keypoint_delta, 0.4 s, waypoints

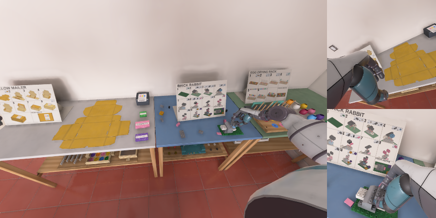R 513 621 516, -34 94 -1, -6 -1 100, 13, tips 22 35 153, 23 80 155, 9 56 79. L -613 317 235, 0 100 1, 32 1 -95, 36, tips 21 -30 154, 30 -86 154, 5 -87 154. Base. Camera 711, 0 69 73, 100 0 0

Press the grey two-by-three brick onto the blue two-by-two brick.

R500510500498500513500500488t504526492i504475491m500500500 L501500500t500500500i500499500
